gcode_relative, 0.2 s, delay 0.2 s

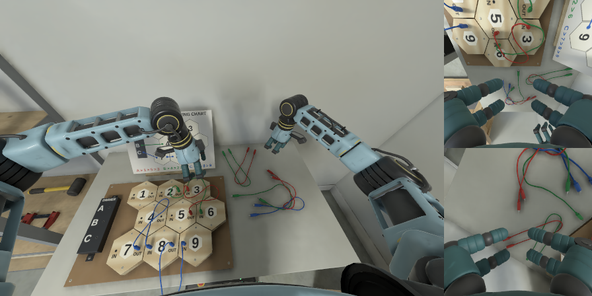R 554 -285 170, 1 1 -100, -64 77 0, 25, tips 18 -20 109, 19 20 109, -19 20 109, -19 -20 109. L 421 43 254, 0 -23 -97, 100 0 0, 40, tips 19 28 112, 19 -28 112, -19 -28 112, -19 28 112. Base. Head -5 48. Camera 135 -7 670, 66 -6 -75, -9 -100 0

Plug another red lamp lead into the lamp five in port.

T1 G91 G1 X-0.1 Y1.5 Z-26.6 A0.0 B0.0 C0.0 S24.8
T2 G91 G1 X0.0 Y0.0 Z0.0 A0.0 B0.0 C0.0 S39.5
